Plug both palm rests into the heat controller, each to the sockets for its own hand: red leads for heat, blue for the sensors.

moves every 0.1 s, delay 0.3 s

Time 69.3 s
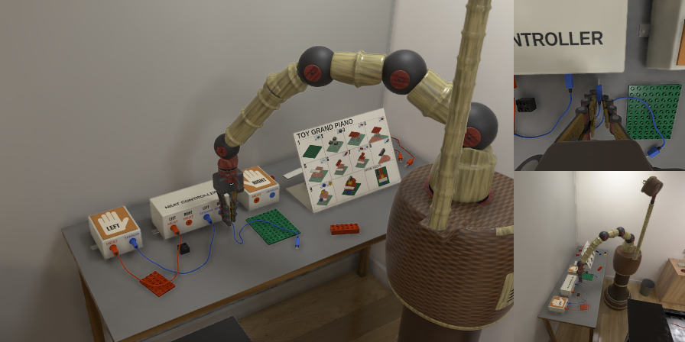C531 R473783649501600500585500552012e540636623

R498497505
R497497507
R497497508
R497497507
R498497507
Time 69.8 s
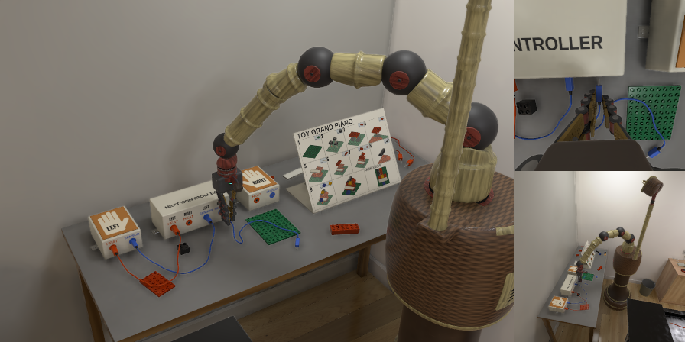C531 R472783650501600500586499552012e540637623

R499497505
R499497505
hold
R500497503
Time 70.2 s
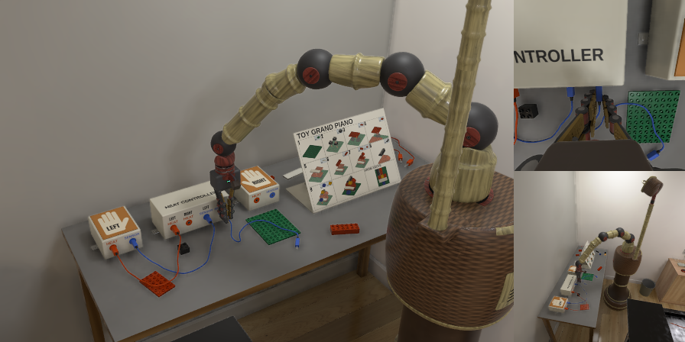C531 R470783653501600499586499552012e540638624

hold
hold
R500496503
R498496506502501501500
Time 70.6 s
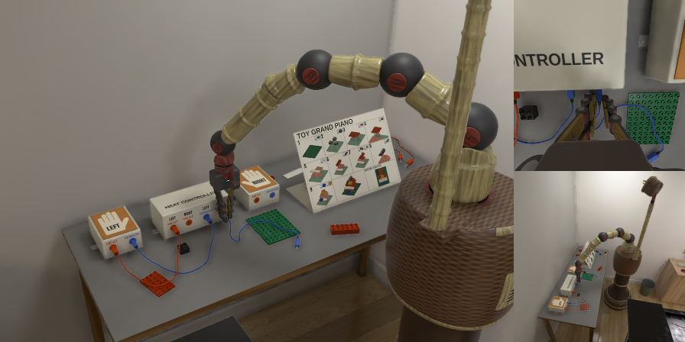C531 R470783654501600499585499552012e540639625

R496495509
R495494511503500502500
R494494513
R495494511
